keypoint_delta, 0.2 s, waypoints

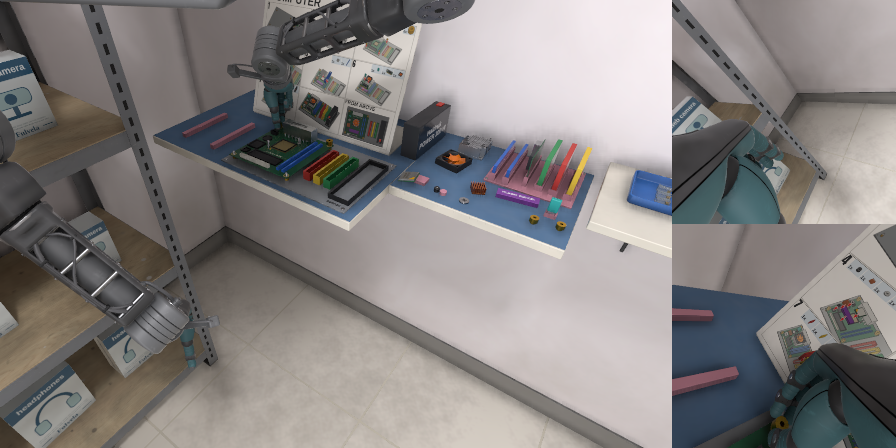R -142 451 933, 0 100 0, -2 0 100, 10, tips 15 33 124, 23 57 125, 6 59 125, -10 40 66. L -305 732 499, 0 100 -1, 34 -1 -94, 96, tips 15 12 123, 21 -106 124, 4 -106 125, -13 -107 122. Camera 1364, 0 64 77, 100 0 0

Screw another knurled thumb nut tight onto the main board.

R499500500492501512509501488t503526489i498488495m499488493r500500497 L498500499500500501500500501
